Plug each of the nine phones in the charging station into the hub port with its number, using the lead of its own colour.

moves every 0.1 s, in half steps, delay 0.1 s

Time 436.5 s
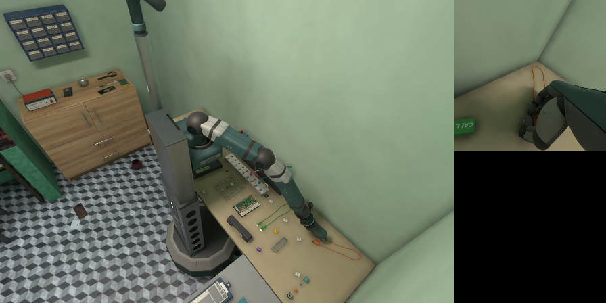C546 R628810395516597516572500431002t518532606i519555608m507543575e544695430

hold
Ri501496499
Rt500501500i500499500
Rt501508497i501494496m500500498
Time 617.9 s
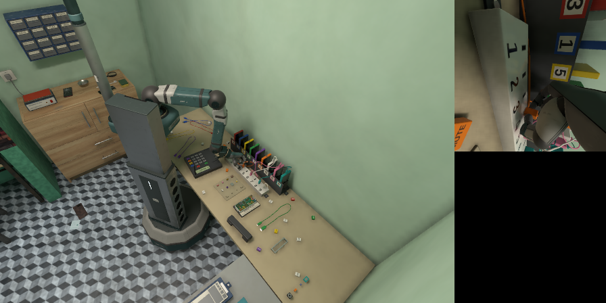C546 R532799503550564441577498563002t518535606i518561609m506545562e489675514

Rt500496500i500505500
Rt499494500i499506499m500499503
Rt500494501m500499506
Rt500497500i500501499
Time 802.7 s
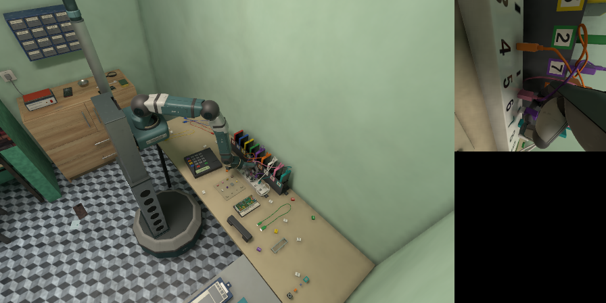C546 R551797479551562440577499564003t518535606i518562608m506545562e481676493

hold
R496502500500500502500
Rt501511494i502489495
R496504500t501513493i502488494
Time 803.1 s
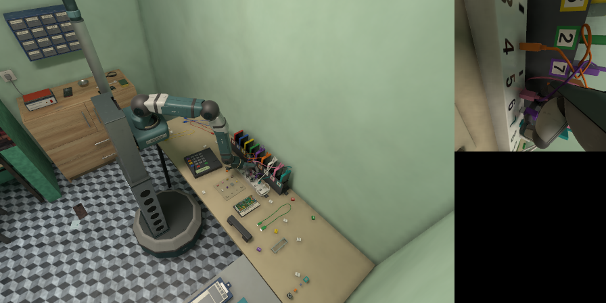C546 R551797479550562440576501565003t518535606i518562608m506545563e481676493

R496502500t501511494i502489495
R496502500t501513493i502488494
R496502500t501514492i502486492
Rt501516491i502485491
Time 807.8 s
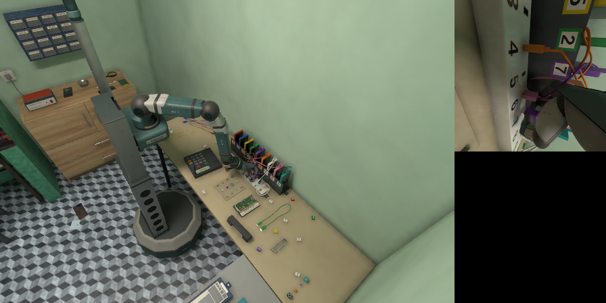C546 R550798479552560439576501565003t518536606i518561608m506545563e481677493

R498506500504502504500
R498506500509504507500
R498508498507504507500
R498508498502502502500
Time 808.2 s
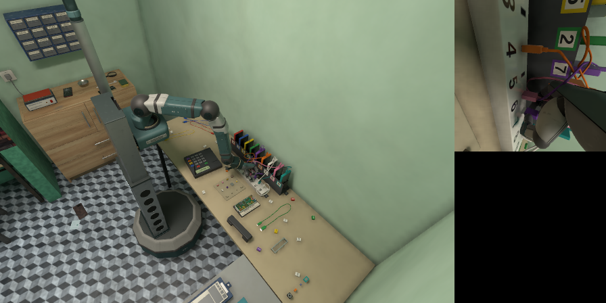C546 R550798480549563440577501564003t518536606i518562608m506545563e481676493

R498508500496498496500
R498510500
R496510500
hold
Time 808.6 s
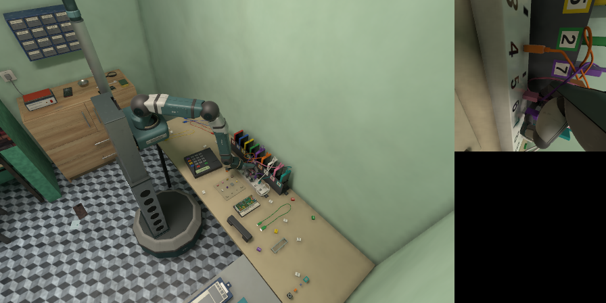C546 R550799480550562440576501565003t517536606i518562608m506545563e481677493

hold
R498508498
R500510498
hold
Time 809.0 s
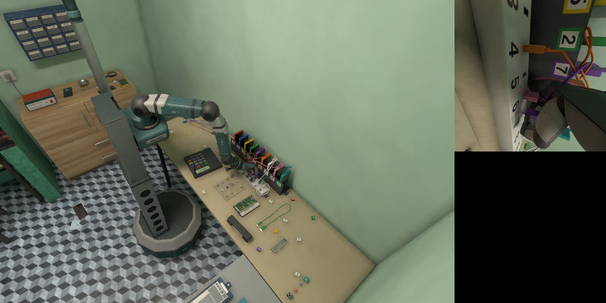C546 R550799479550562440576501565003t517536606i518562608m506545563e481677493

R500510496
R498510498
R496510498
R494512501
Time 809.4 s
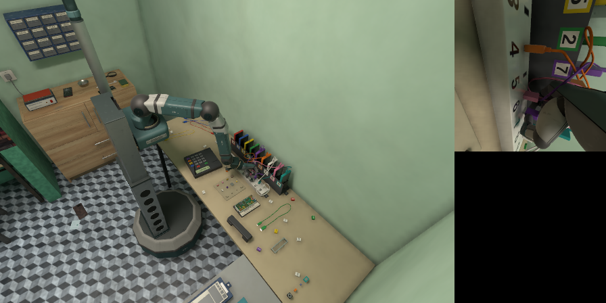C546 R550799479550562440576501565003t517536606i518562608m506545563e481678493

hold
hold
R496512500
hold
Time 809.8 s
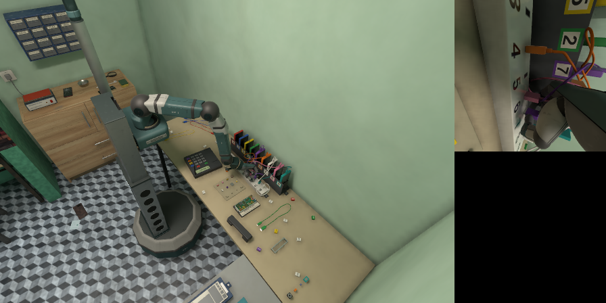C546 R550799480550562440576501565003t516536606i518562608m506545563e481678493

hold
hold
hold
hold
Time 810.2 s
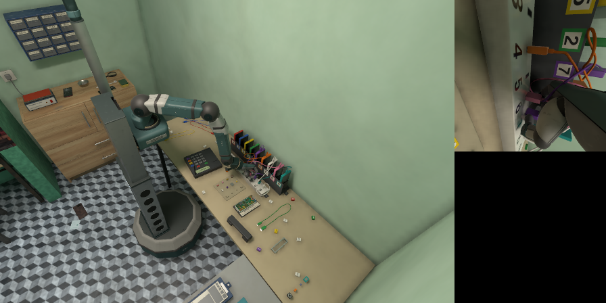C546 R550800480550562440576501565003t516536606i518562608m506545563e481678493

R498506498500500502500
R498508496502502504500
hold
R496510498
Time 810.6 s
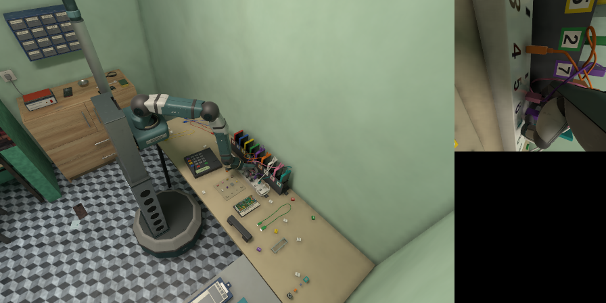C546 R550800480549563440577501564003t516536606i518562608m506545563e481678493

hold
R494512499
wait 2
R498506500t504521486i504479487m500500501
R500500500t503511494i503488493m500499505
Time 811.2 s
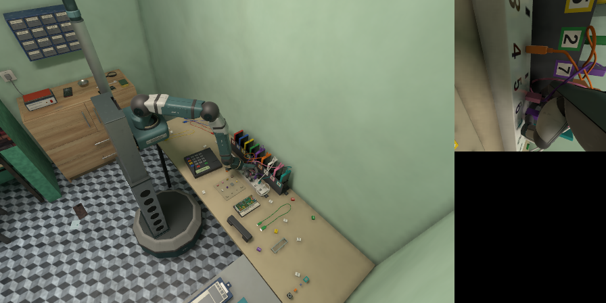C546 R550800480549563440577501564003t516536606i518562608m506545563e481678493

R500500500t501498499i500499499m500500506
R500498500t501493501i499503500m500498508
R500486498t501492502i499504500m500499509
R504474498t501493501i499503500m500498506
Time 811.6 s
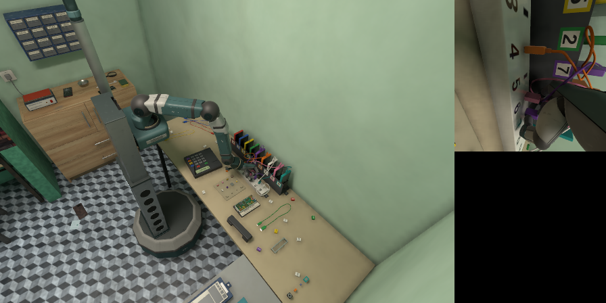C546 R550799480549564440577501564007t517532606i518564608m506543570e481677493

R506468497t500498499i499502499m500501505
R504470498i499500500
R502482498
R502494498i500499500m500500499
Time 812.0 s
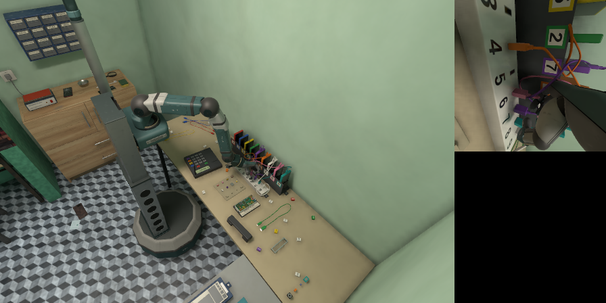C546 R551793479549563440577501564011t518528606i517566608m506544576e481672493

Rm500500498
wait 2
Rt500505500i501495500
hold
R500502500i501495500
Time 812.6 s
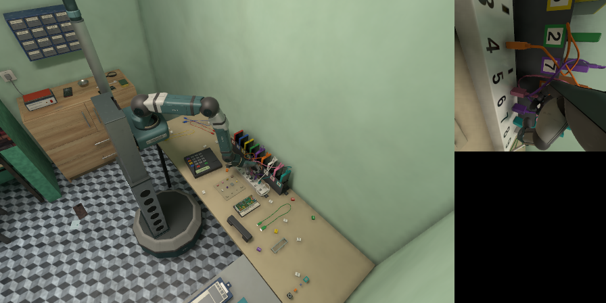C546 R551793479549564440577501564010t518529606i518564608m507544575e481671493

Ri500495500
Rt500501500i500495500
Rt500498500i500495500
Rt500496500i501495500
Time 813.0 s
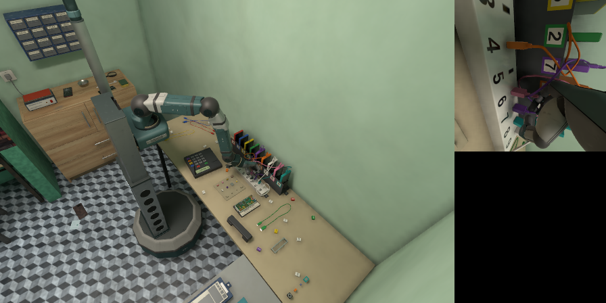C546 R551793479549564440577501564002t518534606i518558608m507544575e481671493

Ri501495500
Ri501495499
Ri501495499
Ri500495498
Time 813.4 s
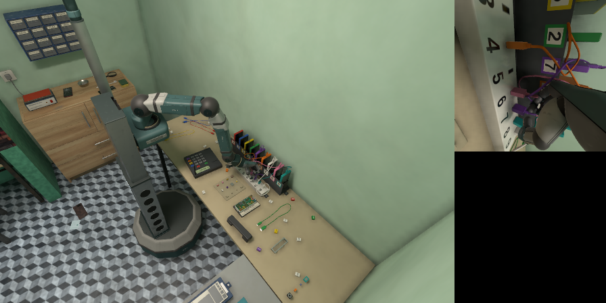C546 R551793479549564440577501564003t518530606i519553608m507544575e481671493

Ri500499500
Rt501507498i501495497m500500498
Rt500504500i501497499m499500500
Rt500504501i500497499
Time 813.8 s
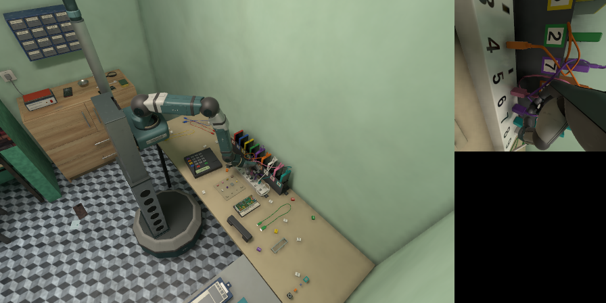C546 R551793479549564440577501564001t518531606i520550608m507544574e481671493

Rt499503501i499500500m500500501
Rt500504501
Rt500505500
Rt500505500
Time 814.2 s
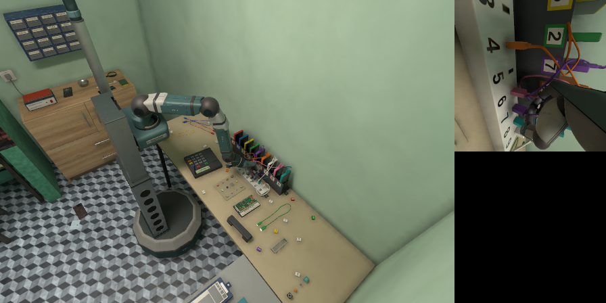C546 R551793479549564440577501564000t518536607i519551608m506544574e481671493

Rt500503499i500499499
R500502500t501510494i502490494m500500498
R500506500t503518487i504482486m500500497
R498510500t504524482i505478481m500500497
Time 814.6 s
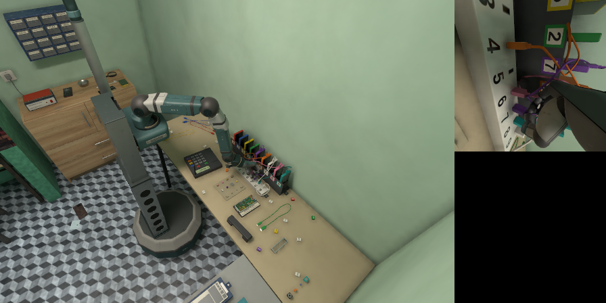C546 R551793479549564440577501564000t518540606i520550607m506544573e481672493

R496512500i505480483m500500497
R496514500498498498500m500500497
R498516500491494493500m500500497
R498516500m500500497
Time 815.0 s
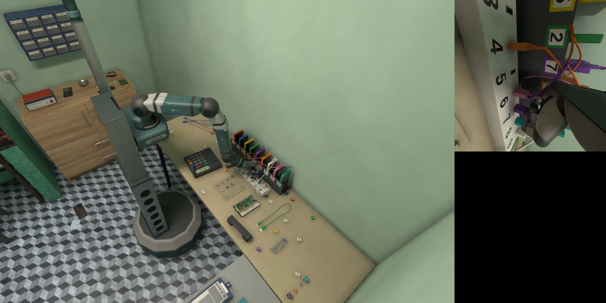C546 R551794479551562440576501565000t518541605i520549606m507544570e481674493

R494516501503502506500t504522484m500500497
R492518497511508513500m500500497
R491518495516510514500m500500497
R493520493m500500497
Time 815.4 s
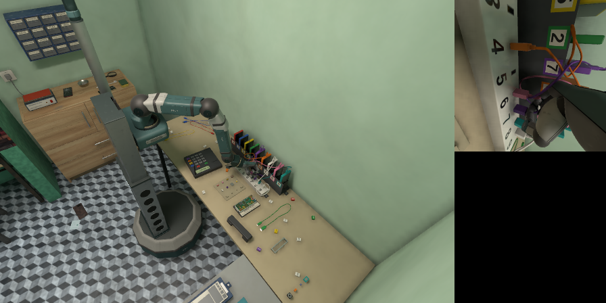C546 R551794479549564440577501564000t518541605i520549606m507544566e481672493

R495522494498500502500
R496524496494496497500m500501498
R494526499492496497500
R492526499494496499500
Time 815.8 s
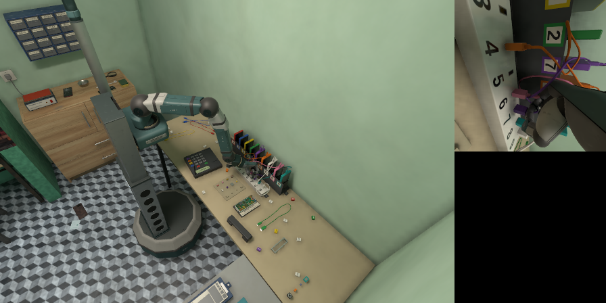C546 R551794479547566441578500563000t518541605i520549606m507544563e481672493

hold
hold
R496518496i505480484
R498512498t502515490i503487490m500500502
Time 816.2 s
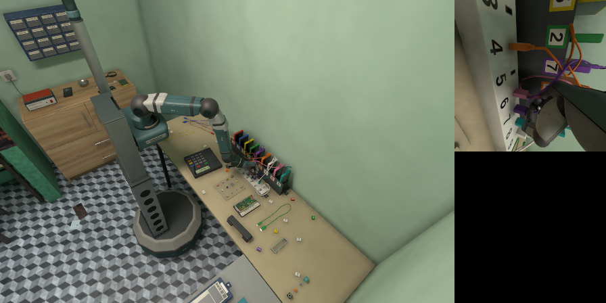C546 R551794479549564440577500564000t518541605i520549606m507545563e481673493

R500508498t501501498i500503498m500499505
R500504498t500489502i498515501m500497508
R500502498t500486503i498517502m500499509
R500500498t500485504i498516502
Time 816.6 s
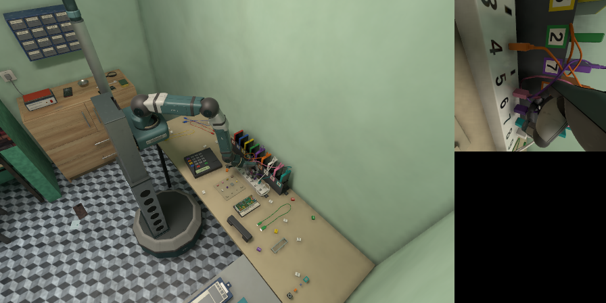C546 R551794479548564440577501564000t518539604i519554605m507544567e481672493

R500498498t500492501i499511501m499501504
Rt500499499i500501500
R500496502t500502499i500497500
R499494506i500496500
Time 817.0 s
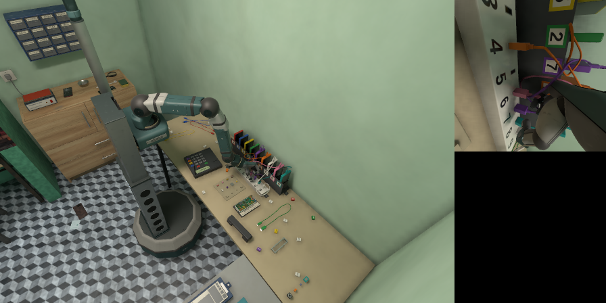C546 R551794479548564440577501564015t518526607i517569607m506544574e481672493

R493492507500498500500
R489490507
R489490507
R490492505
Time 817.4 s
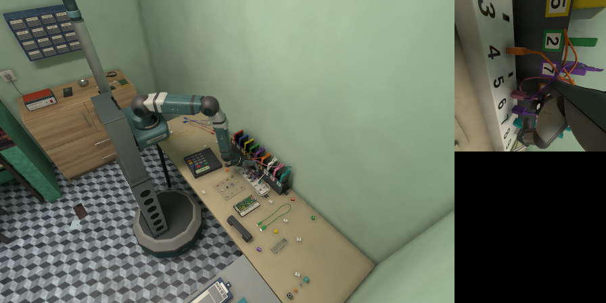C546 R549792481549564441576501564012t518528607i517566608m506544574e481670494

R494496503
hold
hold
hold
R494478499t499496500i499504500
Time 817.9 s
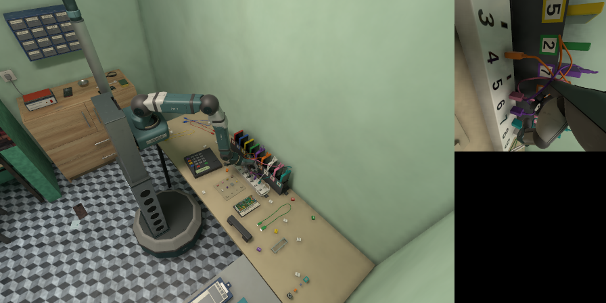C546 R548791481549564441576501565012t518528607i517566608m506544574e481668494

R483454496502502502500
R468436485513512507500
R455432475524522514500t500499500
R448426465532532517500
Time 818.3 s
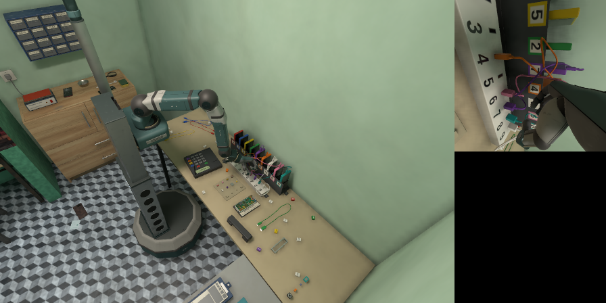C546 R544783480546567442579500562017t517525607i517570608m506544574e479658493

R443422458538540518500
R445424453542546518500
R447430455542548516500
R454440461536544514500
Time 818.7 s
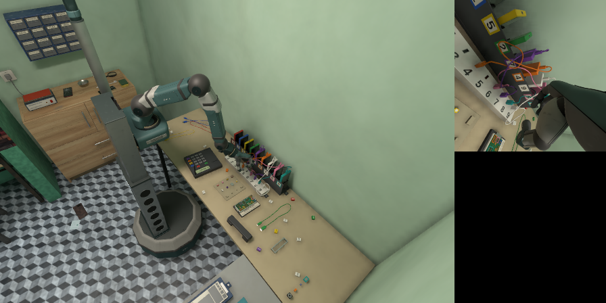C546 R532767473522586454593497538017t517524607i517570608m506544574e470636488

R462450466529538511500
R473464473523530508500
R482476480515522506500
R489488489508512503500
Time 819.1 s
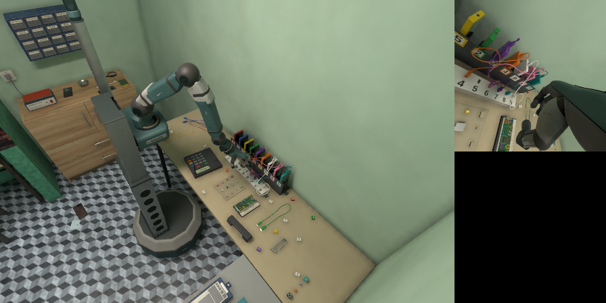C546 R522757467504596471600498509017t517524607i517570608m506544574e461624484

hold
R500498498
hold
hold
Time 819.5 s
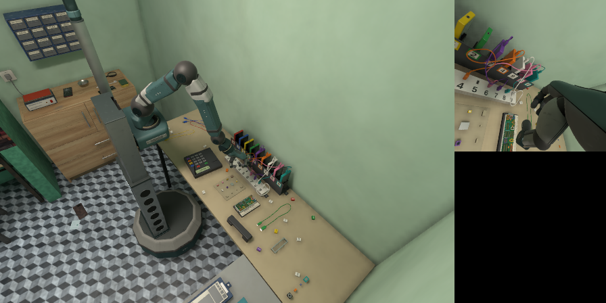C546 R521755466501597475600499504017t517524607i517570608m506544574e459622484

hold
B500500499
B499500495
B498500488
B496500482
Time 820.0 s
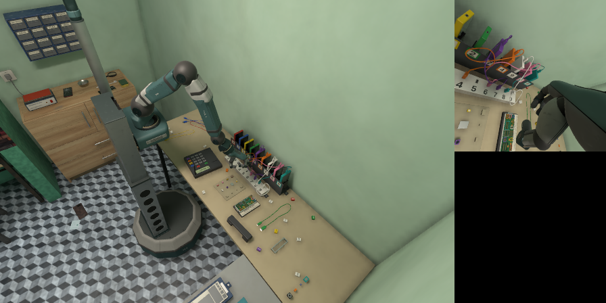C546 R521755464501597475600499503017t517524607i517570608m506544574e459622483

B495500476
R500500498 B494500470
B494500465
B492500460
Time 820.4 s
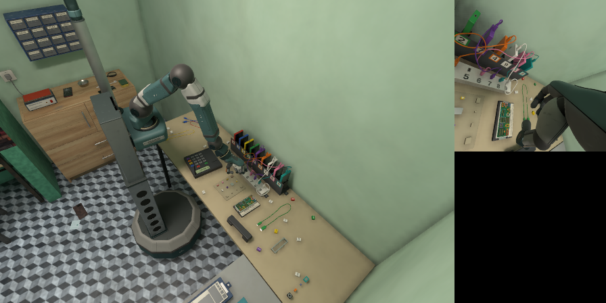C546 R516755452499597474600499495017t517524607i517570608m506544574e456622477

B491500455
B490500449
B490501444
R500500498 B488501440
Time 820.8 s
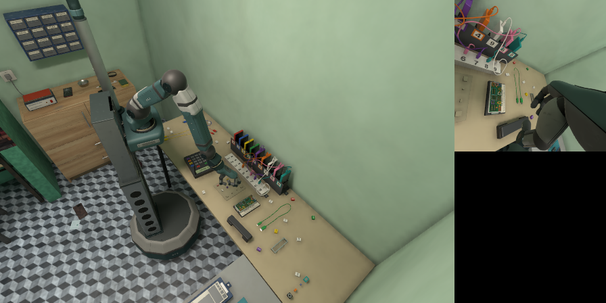C546 R505755432496597475598499481017t517524607i517570608m506544574e450622465

B487501437
B487501433
B487501429
B486501426
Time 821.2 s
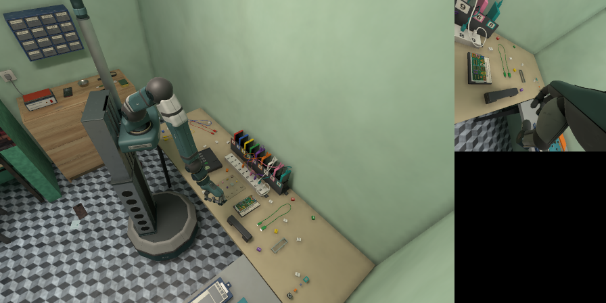C546 R486755406491597476592500462017t517524607i517570608m506544574e439622450

B485501423
R498500500500500500500 B484501421
R498500500 B484501419
B484501418
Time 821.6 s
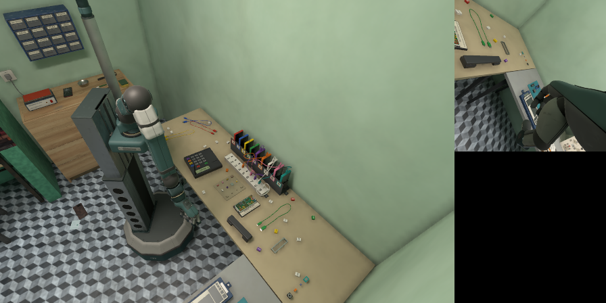C546 R456755381485597479581500441017t517524607i517570608m506544574e422622436

B484501416
B483502415
B483502414
B484502416
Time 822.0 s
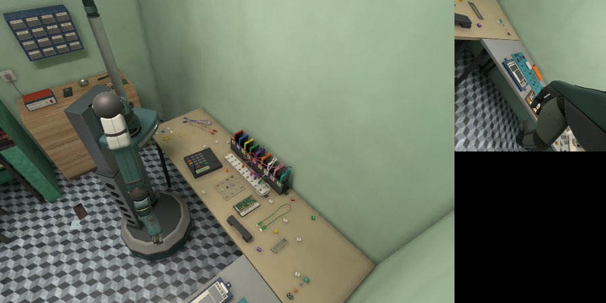C546 R418755363480597484563500422017t517524607i517570608m506544574e399622425

B484502417
B484502418
B484502419
B484502420
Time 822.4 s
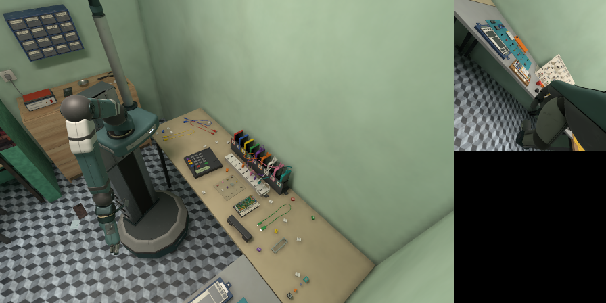C546 R378755355477597489541500409017t517524607i517570608m506544574e375622420

B485501423
B486501426
B486501428
B486501431
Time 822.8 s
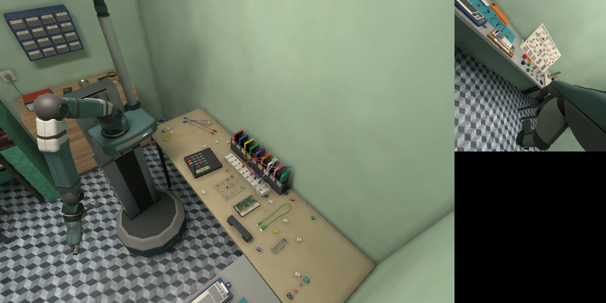C546 R340755357475597495519500402017t517524607i517570608m506544574e352622421

B487501435
B489501439
B490501443
B490501448
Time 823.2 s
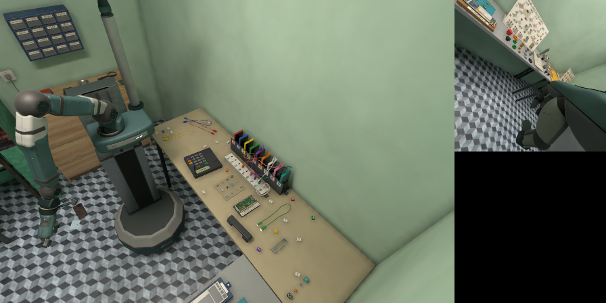C546 R310755366474597500499500400017t517524607i517570608m506544574e333622426

R500500500 B490501453
B492501458
B493501463
B494501468
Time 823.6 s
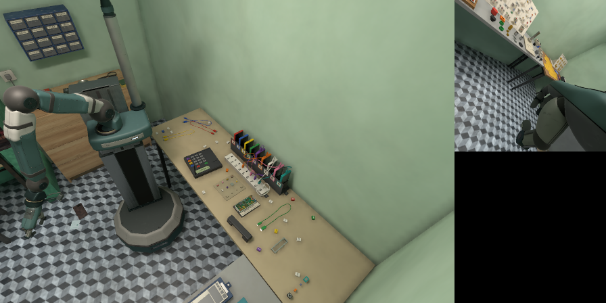C546 R290755376475597503485500401017t517524607i517570608m506544574e320622432

R500500500 B495501475
B497501480
R502500500 B498501486
B499501492
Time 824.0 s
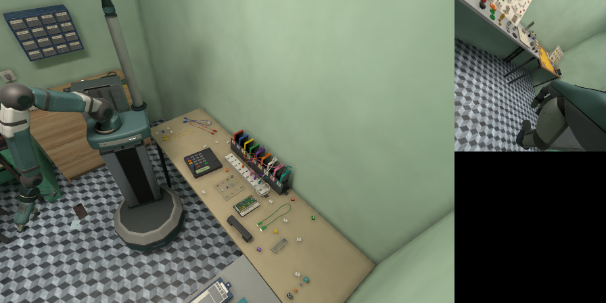C546 R280755381475597505478500402017t517524607i517570608m506544574e314622436

hold
R500498500 B504501504
B509501512
B515501519
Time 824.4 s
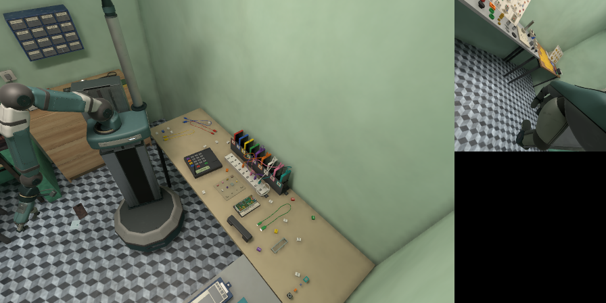C546 R281755380475597505479499402017t517524607i517570608m506544574e313622436

B520501525
R502500500 B524501530
B529501536
B534502543
